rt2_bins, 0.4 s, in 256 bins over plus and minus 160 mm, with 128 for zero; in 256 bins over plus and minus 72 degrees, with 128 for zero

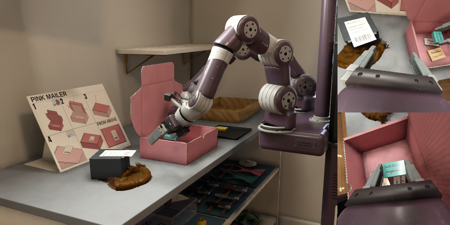R 492 172 879, 6 68 -73, 99 -10 -1, 59. L 404 404 929, 74 -19 -64, -25 -97 0, 94. Base. Camera -325 1664 1303, 48 -86 -19, -87 -49 0

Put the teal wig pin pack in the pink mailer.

0 130 170 96 128 128 128 127 128 128 128 128 128 128 0 128 128 128
